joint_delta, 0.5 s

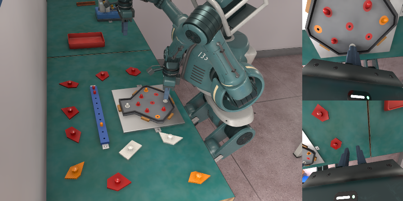R joints 147 82 -121 117 -71 110 -144, 328 -383 173, 0 0 -100, 1 -100 0, 22. L joints 143 0 -118 132 -53 42 82, 221 2 48, 1 0 -100, -34 -94 -1, 0. Torso joints 253. Base. Camera 588 813 762, -27 -72 -64, -96 28 8

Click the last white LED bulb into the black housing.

R500497500497501501499500 L493489489500490486506500 T498 B500500500
